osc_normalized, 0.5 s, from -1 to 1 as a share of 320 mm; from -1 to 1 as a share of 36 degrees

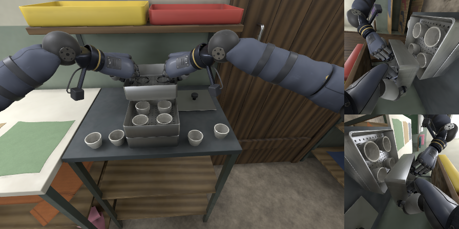R 645 -12 162, 71 4 -71, -6 100 0, 0, tips 15 42 123, 20 53 125, 4 54 124, -12 54 121, -28 51 110. L 634 154 164, 71 4 -71, -6 100 0, 0, tips 16 -40 124, 22 -51 126, 4 -52 126, -12 -52 121, -27 -49 109. Base. Head 0 40. Camera 136 0 422, 77 0 -64, 0 -100 0

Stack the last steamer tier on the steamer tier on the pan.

[-0.183, -0.011, -0.002, 0.000, 0.000, 0.000, 1.00, 0.000, 0.000, 0.000, 0.000, 0.000, 0.000, 0.000, 0.000, 0.000, 0.000, 0.000, 0.000, 0.000, 0.000, 0.000, -0.182, -0.011, -0.003, 0.000, 0.000, 0.000, 1.00, 0.000, 0.000, 0.000, 0.000, 0.000, 0.000, 0.000, 0.000, 0.000, 0.000, 0.000, 0.000, 0.000, 0.000, 0.000, 0.000, 0.000, 0.000, 0.000, 0.000]
